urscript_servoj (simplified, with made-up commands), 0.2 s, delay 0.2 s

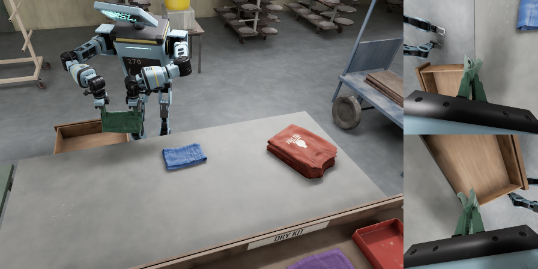R joints 106 24 -92 81 89 -87 -41, 543 -115 988, 1 1 -100, -99 -15 -1, 9. L joints 113 19 -102 86 96 -81 -16, 512 72 989, 1 1 -100, 99 15 1, 7. Torso joints 477. Base. Camera 1791 605 2004, -75 -8 -66, -12 99 3
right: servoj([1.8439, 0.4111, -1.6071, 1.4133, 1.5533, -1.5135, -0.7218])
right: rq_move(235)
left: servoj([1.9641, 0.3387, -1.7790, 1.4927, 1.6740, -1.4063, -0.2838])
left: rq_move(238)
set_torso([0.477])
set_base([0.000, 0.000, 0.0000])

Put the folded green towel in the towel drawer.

right: servoj([1.8434, 0.4152, -1.6066, 1.4149, 1.5541, -1.5133, -0.7302])
right: rq_move(245)
left: servoj([1.9639, 0.3334, -1.7793, 1.4868, 1.6756, -1.4090, -0.2804])
left: rq_move(244)
set_base([0.003, -0.010, 0.0079])
